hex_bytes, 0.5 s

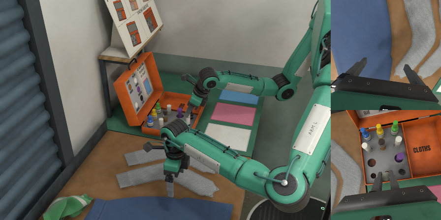R 75 902 1328, -40 91 14, 32 -1 95, 20. L 11 884 888, 0 100 0, 32 0 95, 110. Base. Camera 999, -2 55 83, 100 3 0

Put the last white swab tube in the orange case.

7DC80C837800800800DA1800800800800800800000800800800
